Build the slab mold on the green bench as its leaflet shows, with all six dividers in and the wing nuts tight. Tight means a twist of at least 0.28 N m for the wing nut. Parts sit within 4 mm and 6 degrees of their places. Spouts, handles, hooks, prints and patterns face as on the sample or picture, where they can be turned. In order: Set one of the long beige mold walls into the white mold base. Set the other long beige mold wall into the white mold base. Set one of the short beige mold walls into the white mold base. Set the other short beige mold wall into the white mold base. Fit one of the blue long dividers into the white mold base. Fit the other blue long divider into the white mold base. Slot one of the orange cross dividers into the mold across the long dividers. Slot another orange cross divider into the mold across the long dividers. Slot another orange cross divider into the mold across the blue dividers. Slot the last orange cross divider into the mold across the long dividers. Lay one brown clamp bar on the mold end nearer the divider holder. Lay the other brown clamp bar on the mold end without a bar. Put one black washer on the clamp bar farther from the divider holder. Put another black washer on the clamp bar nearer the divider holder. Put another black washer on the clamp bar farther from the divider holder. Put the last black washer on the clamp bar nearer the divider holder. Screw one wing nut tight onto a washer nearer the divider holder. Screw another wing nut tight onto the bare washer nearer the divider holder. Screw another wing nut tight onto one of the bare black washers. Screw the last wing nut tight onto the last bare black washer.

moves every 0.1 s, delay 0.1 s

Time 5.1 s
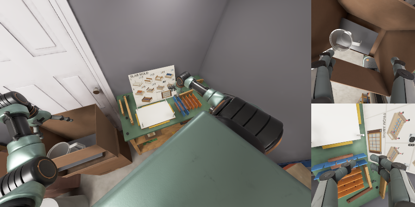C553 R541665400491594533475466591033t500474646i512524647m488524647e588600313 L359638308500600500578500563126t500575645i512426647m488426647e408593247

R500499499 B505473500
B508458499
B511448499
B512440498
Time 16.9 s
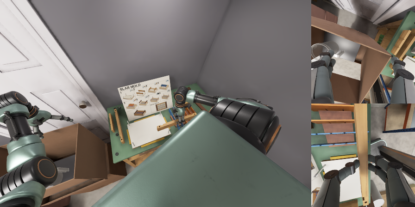C553 R540666334506598482535481408013t500485644i512516646m488516646e606592305 L358638308500600500578500563126t500575645i512426647m488426647e411592249

B516568501
B516564501
B515558500
B513551500
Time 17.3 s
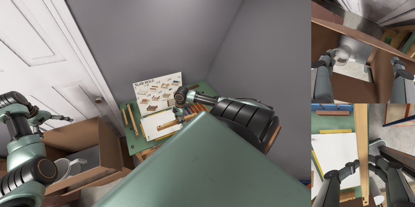C553 R540666335506598482535481408013t500485644i512516646m488516646e606592305 L359638309500600500578500563126t500575645i512426647m488426647e412593249

B511545500
B509536501
B506527501
B504518500
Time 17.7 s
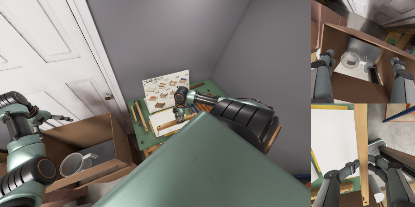C553 R540666335506598482535481408013t500485644i512516646m488516646e605592304 L359638308500600500578500563126t500575645i512426647m488426647e411593248

hold
hold
hold
hold
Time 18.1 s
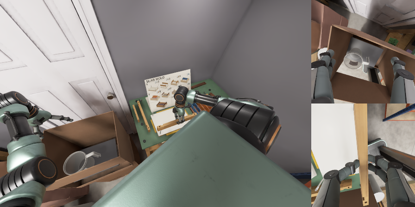C553 R540666335506598482535481408013t500485644i512516646m488516646e603592303 L359638308500600500578500563126t500575645i512426647m488426647e409593247

hold
hold
hold
hold
